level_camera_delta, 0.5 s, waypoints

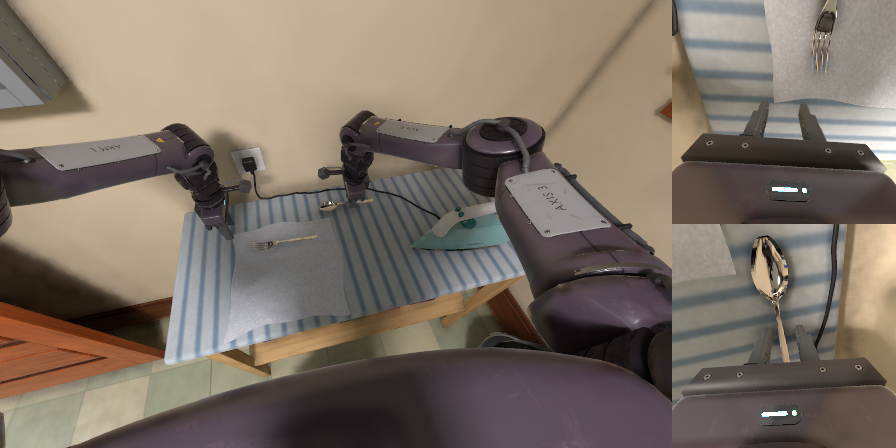R 48 611 536, -3 99 17, -18 -17 97, 32. L -302 581 400, 0 100 -1, 20 -1 -98, 42. Base. Camera 635, 0 81 58, 100 0 0

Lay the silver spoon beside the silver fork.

R502508497500497500468 L500500500500500500500 B500500500
